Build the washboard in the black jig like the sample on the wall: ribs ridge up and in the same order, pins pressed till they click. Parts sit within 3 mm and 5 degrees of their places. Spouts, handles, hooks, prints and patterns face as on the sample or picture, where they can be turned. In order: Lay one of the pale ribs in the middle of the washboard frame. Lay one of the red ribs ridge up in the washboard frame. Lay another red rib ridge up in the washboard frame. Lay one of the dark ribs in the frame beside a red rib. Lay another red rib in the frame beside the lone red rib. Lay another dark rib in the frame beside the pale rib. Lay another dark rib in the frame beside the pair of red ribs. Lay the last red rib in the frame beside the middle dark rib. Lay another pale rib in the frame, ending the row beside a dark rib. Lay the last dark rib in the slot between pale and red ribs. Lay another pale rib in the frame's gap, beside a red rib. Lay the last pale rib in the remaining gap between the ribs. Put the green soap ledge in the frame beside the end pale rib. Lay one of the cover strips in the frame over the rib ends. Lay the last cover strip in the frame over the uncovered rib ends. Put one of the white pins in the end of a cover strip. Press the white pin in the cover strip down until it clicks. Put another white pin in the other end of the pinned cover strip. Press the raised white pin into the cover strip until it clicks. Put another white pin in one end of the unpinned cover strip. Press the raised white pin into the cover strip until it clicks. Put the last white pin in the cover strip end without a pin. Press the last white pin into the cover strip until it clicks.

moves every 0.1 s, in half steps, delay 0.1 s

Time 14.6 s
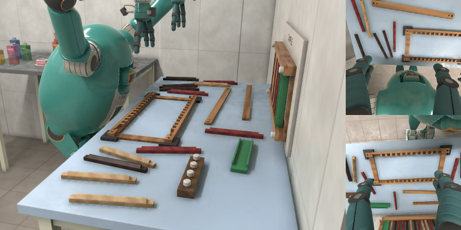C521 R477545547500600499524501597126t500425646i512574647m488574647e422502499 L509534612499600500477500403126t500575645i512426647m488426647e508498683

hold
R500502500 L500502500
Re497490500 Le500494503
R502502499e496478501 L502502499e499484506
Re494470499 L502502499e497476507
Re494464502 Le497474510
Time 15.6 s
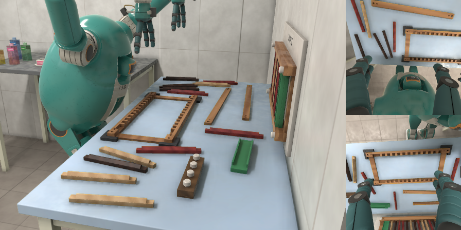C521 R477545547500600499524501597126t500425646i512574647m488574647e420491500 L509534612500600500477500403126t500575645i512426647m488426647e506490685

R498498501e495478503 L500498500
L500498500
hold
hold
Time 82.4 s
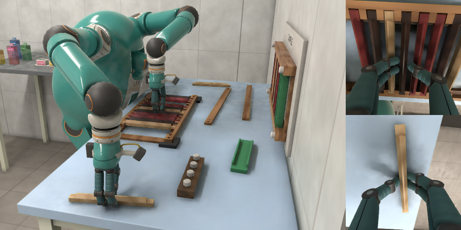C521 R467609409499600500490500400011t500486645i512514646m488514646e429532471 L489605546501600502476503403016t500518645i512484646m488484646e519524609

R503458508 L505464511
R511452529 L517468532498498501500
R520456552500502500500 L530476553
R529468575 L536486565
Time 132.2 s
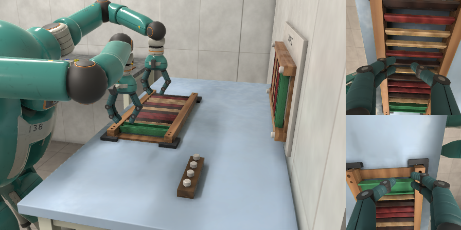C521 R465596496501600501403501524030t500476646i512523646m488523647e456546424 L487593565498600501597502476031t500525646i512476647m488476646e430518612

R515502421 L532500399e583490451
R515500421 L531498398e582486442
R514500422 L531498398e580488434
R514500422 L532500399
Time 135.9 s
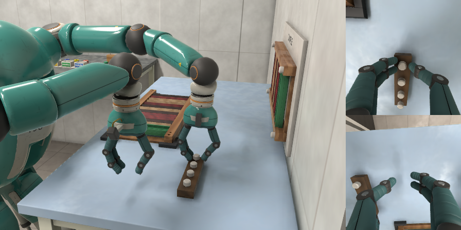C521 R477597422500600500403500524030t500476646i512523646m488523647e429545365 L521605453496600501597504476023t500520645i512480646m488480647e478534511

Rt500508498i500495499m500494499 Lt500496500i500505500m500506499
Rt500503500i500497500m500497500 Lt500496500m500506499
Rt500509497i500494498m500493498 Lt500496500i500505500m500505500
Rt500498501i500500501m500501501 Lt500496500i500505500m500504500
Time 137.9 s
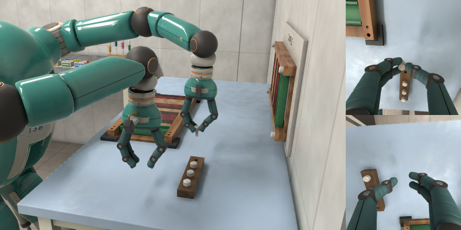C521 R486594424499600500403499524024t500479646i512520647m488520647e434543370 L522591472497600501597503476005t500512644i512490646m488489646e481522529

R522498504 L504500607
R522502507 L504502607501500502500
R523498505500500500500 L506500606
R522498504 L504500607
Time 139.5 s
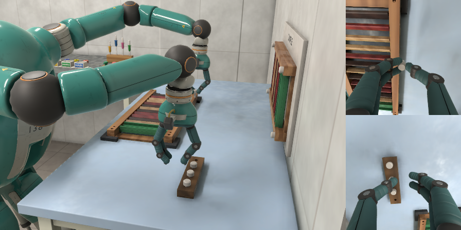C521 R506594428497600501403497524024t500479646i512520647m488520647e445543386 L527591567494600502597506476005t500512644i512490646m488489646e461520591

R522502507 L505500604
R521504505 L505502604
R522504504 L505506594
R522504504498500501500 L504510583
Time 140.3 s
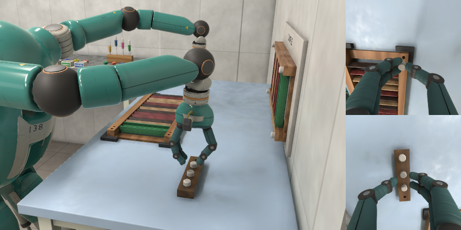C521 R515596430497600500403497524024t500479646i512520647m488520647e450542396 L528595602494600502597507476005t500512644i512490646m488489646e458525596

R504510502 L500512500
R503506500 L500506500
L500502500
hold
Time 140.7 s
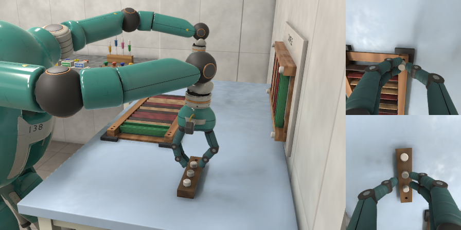C521 R516597430497600500403497524024t500479646i512520647m488520647e451543398 L528597603494600502597507476005t500512644i512490646m488489646e458526596

hold
R496514498 L500502500498500497500
R494528499 L498506501497498495500
R497530500 L498508501
R500522500 L501508502
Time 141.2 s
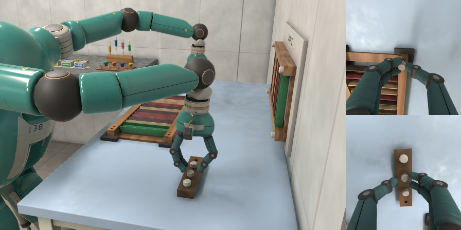C521 R515601430497600500403497524024t500479646i512520647m488520647e451545397 L528598603496600501597504477005t500512644i512490646m488489646e457526597

R500518500 L503510500
R500512500 L500512500
L500514500
L500518500
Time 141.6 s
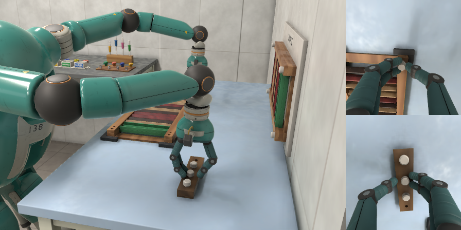C521 R516605430497600500403497524024t500479646i512520647m488520647e450547397 L529600603496600501597504477005t500512644i512490646m488489646e458527597

L500526500t500473484i500523488m500525487
R501502502 L501530502t500470481i500526486m500528485
L501522502t500467478i500528484m500530483
Lt500466476m500529484
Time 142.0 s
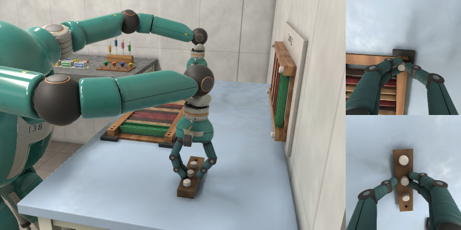C521 R515605430497600500403497524024t500479646i512520647m488520647e450547397 L528603603496600500597504477004t500511644i512490645m488489645e458528597

hold
Lt500467477
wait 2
R504498502
R505498504
R505498504
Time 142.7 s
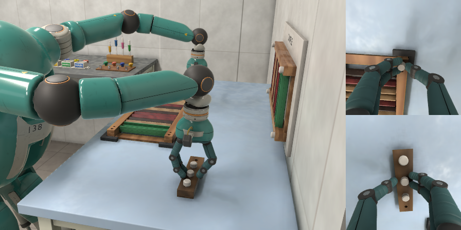C521 R515605430497600500403497524024t500479646i512520647m488520647e450547397 L529603603496600501597504477004t500511643i512490645m488489645e458529597

hold
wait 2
L501512502t500482490i500515493m500516493
L501506502t500501500i500501500m500501500
L501504502t500501500i500499500m500499500
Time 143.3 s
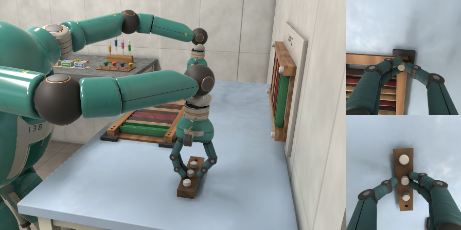C521 R516605430497600500403497524024t500479646i512520647m488520647e451547398 L528603603496600501597504477005t500511643i512490645m488488646e458528597

L501502502500500497500t500502500i500498500m500498500
L501496502500500493500i500498500m500498500
L498488501498500490500
L494482499498500490500
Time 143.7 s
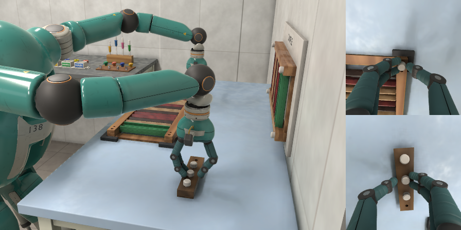C521 R516604430497600500403497524024t500479646i512520647m488520647e451547397 L529602603499600500597501477011t500514644i512487646m488485646e457528598

L490480500499500491500
L481486504499500491500i500498500
L475492506499500491500t500502501i500497500m500499500
L476498504497500492500t500503501m500498500
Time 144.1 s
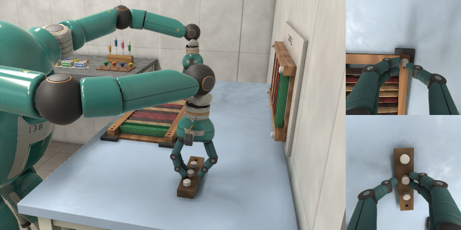C521 R516604430497600500403497524024t500479646i512520647m488520647e451547397 L526598603506600499597493477011t500514644i512486646m488485646e450524603

L483500504498500494500t500503502i500498501
L492504503t500503501i500498501m500498501
L498506501
L500514500
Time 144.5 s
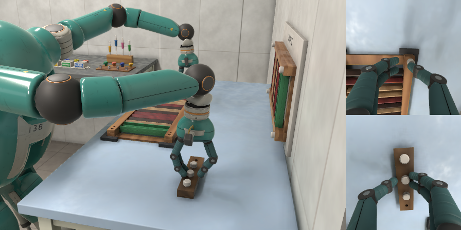C521 R516604430497600500403497524024t500479646i512520647m488520647e451547397 L523598604510599498597490477017t500518645i512483647m488483646e444523607

L500520500
L498526501
L497532502
L495534503t500501502
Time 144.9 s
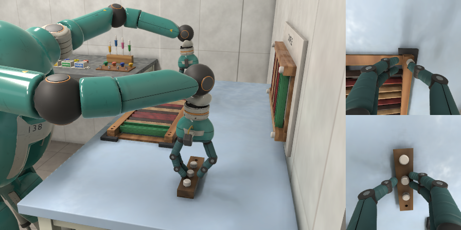C521 R515604430497600500403497524024t500479646i512520647m488520647e451547398 L524599603512599498596488477019t500518644i512483647m488482647e444523607

L493536505
hold
hold
L490528507t500502503
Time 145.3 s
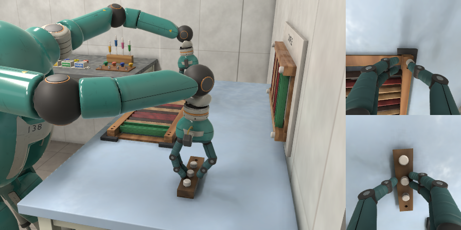C521 R515605430497600500403497524024t500479646i512520647m488520647e451547398 L524600603514599497596486477018t500518644i512483647m488482647e444523607

L485522510
L484520512t500501503
L485522510
L490526510t500497501
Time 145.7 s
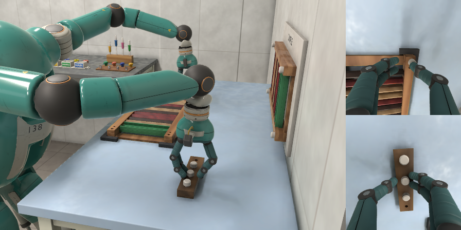C521 R516605430497600500403497524024t500479646i512520647m488520647e451547398 L522599604513599497596486477023t500523647i512483647m488482647e442523608

L493530507t500495500
L496534508t500494500
L499536506t500493499
L496538505t500493499
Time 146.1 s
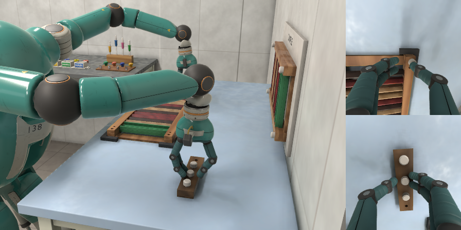C521 R515604430497600500403497524024t500479646i512520647m488520647e451547398 L522599604514599497596485477022t500522647i512483647m488482647e442523608

Lt500494499
hold
hold
L487528509t500495500
L483524514
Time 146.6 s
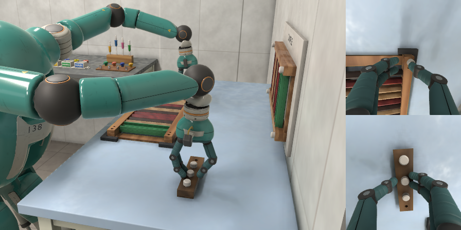C521 R515605430497600500403497524024t500479646i512520647m488520647e451547398 L523599604515599497596485477019t500519646i512483647m488482647e442523608

L483522514t500494499
L488518514
L490520510
L491524509
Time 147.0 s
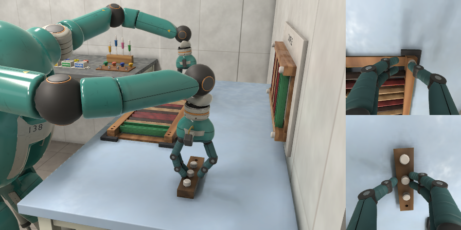C521 R516604430497600500403497524024t500479646i512520647m488520647e451547397 L521600605513599497596487476018t500518646i512483647m488482647e442523608

L495526506502500506500
L496528505t500496499
L496530505
hold
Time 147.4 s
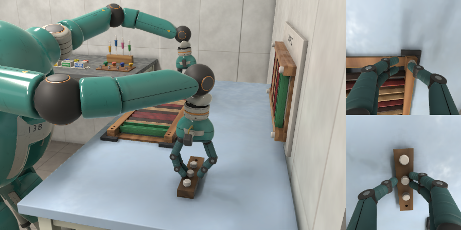C521 R516604430497600500403497524024t500479646i512520647m488520647e451547398 L522600605513599497596486476017t500517645i512483647m488482647e442523608

L493528505t500498500
hold
L493524505t500499501
L495512503501500504500t500500501
L500498500498500501500
L505494497501500504500t500500501e509492491
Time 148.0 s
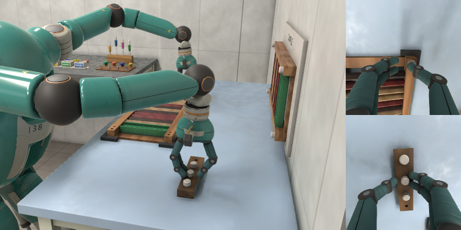C521 R516605430497600500403497524024t500479646i512520647m488520647e451547397 L522600605513599497596486476017t500517645i512483647m488482647e442523608

L507492495503500508500
L505494494503500505500t500501500
L500504497t500501500
L500510500
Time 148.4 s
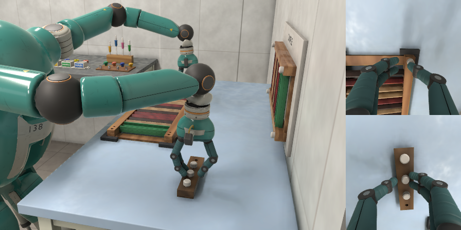C521 R516604430497600500403497524024t500479646i512520647m488520647e451547398 L523599604511599498597489476017t500517646i512483647m488482647e444522607

L500516503t500501500
L500518500
L498522501
L498526501t500502501
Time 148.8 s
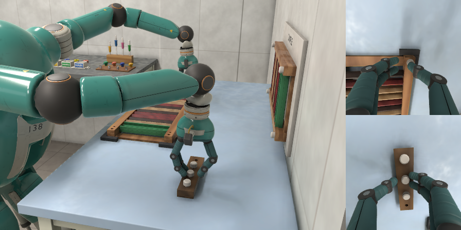C521 R516604430497600500403497524024t500479646i512520647m488520647e451547398 L523600604511599498596488476017t500517645i512483647m488482647e444523607

L497528502
Lt500503502
L495528503t500504503
Lt500505503
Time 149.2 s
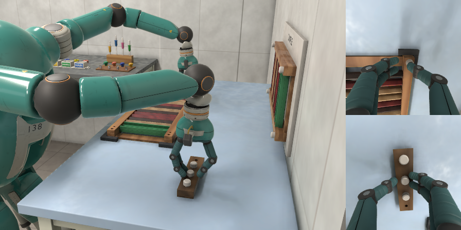C521 R515604430497600500403497524024t500479646i512520647m488520647e451547398 L523601604513599498596487477016t500516644i512483647m488482647e444523607

hold
Rt500505500i500496500m500495500 Lt500506504
Ri500495500
Rt500505500i500495500m500495500 Lt500507504
Rt500505500i500495500m500494500
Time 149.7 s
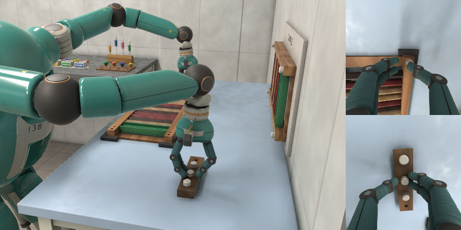C521 R515604430497600500403497524018t500482646i512517647m488517647e451547398 L523601604514599497596486477016t500516644i512483647m488482647e444523607

Rt500505500i500495500m500495500 Lt500508504
Rt500505500i500495500m500494500
Rt500500499i500498500m500500499 Lt500509504
Rt500516492i500489495m500487494
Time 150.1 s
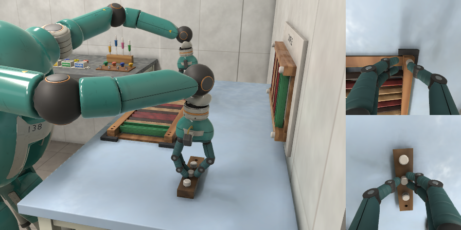C521 R515604430497600500403497524010t500486646i512513647m488513648e451547398 L523600604514599497596486477017t500517645i512483647m488482647e443523607

Rt500530483i500478489m500476488 Lt500509504
Rt500538473i500470482m500468482
Rt500536475i500471483 L497528502t500510504
R504494502i500470483 L497522502
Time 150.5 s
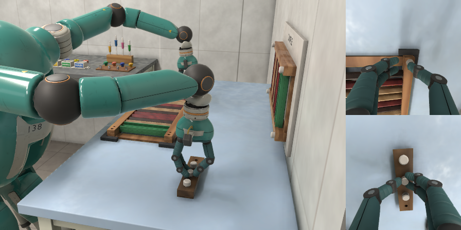C521 R515604430497600500403497524005t500489644i512511646m488511646e451547398 L523600604514599497596486477017t500517645i512483647m488482647e443523607

R504486502 L498514501t500510504
R504472502 L500498500
R502460506 L501480492
R494452526 L502468464501500504500t500504501
